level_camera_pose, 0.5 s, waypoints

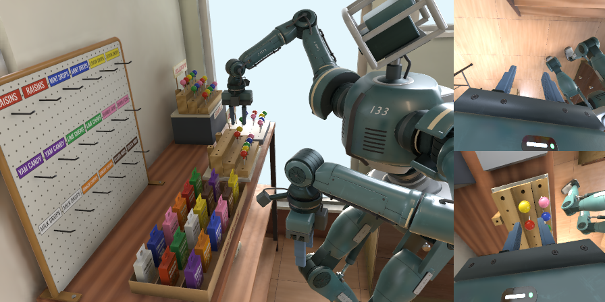R 0 530 1337, -1 100 -1, 97 1 -23, 33. L 121 562 625, 0 100 0, 42 0 91, 53. Base. Camera 686, -4 44 90, 100 9 0
R500633584499600499597501477033 L530641406500600500542500591053 B500500500

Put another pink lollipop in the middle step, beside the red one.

R513633609499600499597501477033 L530640406500600500542500591053
